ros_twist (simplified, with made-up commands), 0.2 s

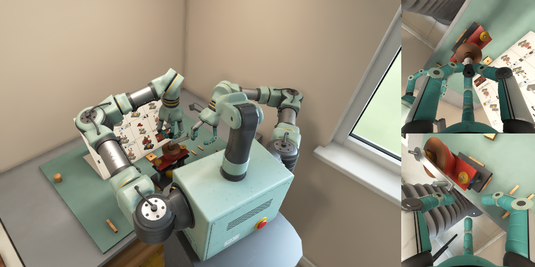R 411 -145 190, -12 56 -82, 18 -80 -57, 55, tips 0 -36 137, 30 18 137, -31 18 137. L 412 -18 275, 0 0 -100, 8 100 0, 18, tips 0 18 146, 15 -8 146, -14 -8 146. Base. Camera -292 333 986, 61 -43 -67, -52 -85 6

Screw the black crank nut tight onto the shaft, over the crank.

right_twist: {linear: {x: 0.000, y: 0.000, z: 0.000}, angular: {x: 0.00, y: 0.00, z: 0.00}}
right_gripper: {position: 0.055}
right_thumb: {thumb_x: 0.000, thumb_y: 0.000, thumb_z: 0.000}
right_index: {index_x: 0.000, index_y: 0.000, index_z: 0.000}
right_middle: {middle_x: 0.000, middle_y: 0.000, middle_z: 0.000}
left_twist: {linear: {x: -0.004, y: -0.004, z: -0.054}, angular: {x: 0.00, y: 0.00, z: 0.00}}
left_gripper: {position: 0.004}
left_thumb: {thumb_x: 0.000, thumb_y: 0.000, thumb_z: 0.000}
left_index: {index_x: 0.000, index_y: 0.000, index_z: 0.000}
left_middle: {middle_x: 0.000, middle_y: 0.000, middle_z: 0.000}
cmd_vel: {linear: {x: 0.000, y: 0.000}, angular: {z: 0.00}}
